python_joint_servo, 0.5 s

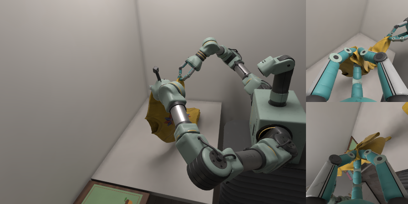R joints 122 60 -78 118 -106 86 41, 482 -199 392, 63 43 -65, -76 17 -63, 1, tips 0 -5 147, 8 7 148, -8 6 143. L joints 119 50 -86 106 -79 43 -55, 533 70 459, 50 -81 -30, -54 -56 63, 0, tips 0 8 148, 6 -5 148, -7 -3 148. Torso joints 254. Base. Camera 242 904 871, 31 -82 -48, -95 -31 -10
right.servo_j([2.121, 1.046, -1.362, 2.062, -1.852, 1.499, 0.721])
right.gripper.move(0.001)
right.move_thumb(0.000, -0.005, 0.147)
right.move_index(0.008, 0.007, 0.148)
right.move_middle(-0.008, 0.006, 0.143)
left.servo_j([2.083, 0.870, -1.499, 1.851, -1.385, 0.752, -0.965])
left.gripper.move(0.000)
left.move_thumb(0.000, 0.008, 0.148)
left.move_index(0.006, -0.005, 0.148)
left.move_middle(-0.007, -0.003, 0.148)
torso.move(0.254)
base.move(0.000, 0.000, 0.000)

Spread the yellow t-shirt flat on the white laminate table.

right.servo_j([2.041, 1.068, -1.355, 2.123, -1.861, 1.422, 0.781])
right.gripper.move(0.038)
right.move_thumb(0.000, 0.026, 0.124)
right.move_index(-0.030, -0.017, 0.111)
right.move_middle(0.019, -0.011, 0.119)
left.servo_j([2.179, 0.787, -1.447, 1.697, -1.349, 0.982, -1.407])
left.gripper.move(0.049)
left.move_thumb(0.000, -0.024, 0.124)
left.move_index(-0.032, 0.018, 0.109)
left.move_middle(0.032, 0.019, 0.110)
